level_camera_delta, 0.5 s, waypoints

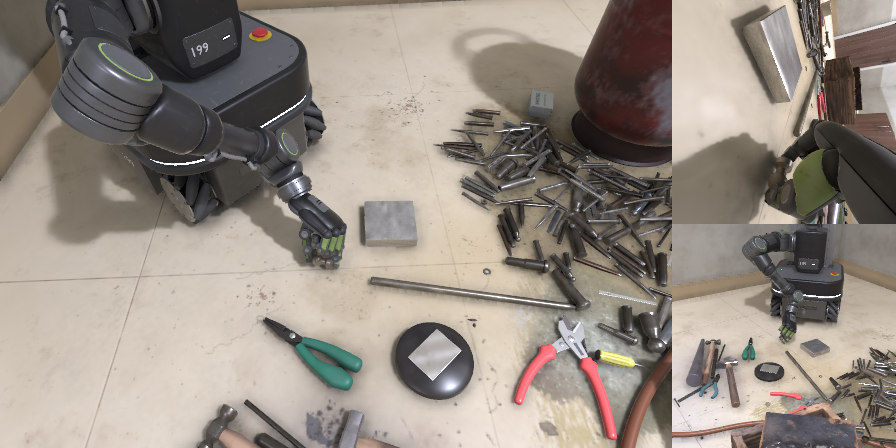R -47 651 451, -16 83 -53, 95 0 -30, 21, tips 15 26 113, 18 76 113, 6 50 65, -12 46 59, -25 44 54. Camera 672, -3 77 63, 100 3 0

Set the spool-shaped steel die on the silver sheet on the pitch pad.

R500465500500500500486t504517495i501486498m500500496r500500497l500500498
